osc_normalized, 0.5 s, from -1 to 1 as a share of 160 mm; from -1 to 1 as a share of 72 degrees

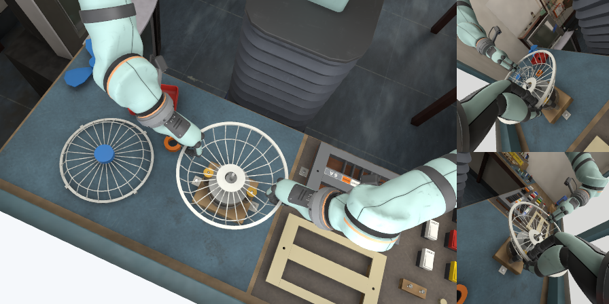R 500 -124 170, 0 0 -100, 13 99 0, 0, tips 13 35 104, 20 42 105, 5 44 103. L 526 88 171, 0 1 -100, 13 99 1, 0, tips 12 -38 104, 19 -43 105, 5 -42 104. Base. Camera 714 -15 756, -38 -5 -93, -38 92 11

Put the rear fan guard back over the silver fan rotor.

[-0.002, 0.008, -0.059, 0.000, 0.000, 0.000, 1.00, -0.002, -0.024, 0.011, 0.000, 0.000, 0.000, 0.007, 0.007, 0.001, -0.004, 0.007, -0.063, 0.000, 0.000, 0.000, 1.00, 0.000, 0.000, 0.000, 0.000, 0.000, 0.000, 0.000, 0.000, 0.000, 0.000, 0.000, 0.000]
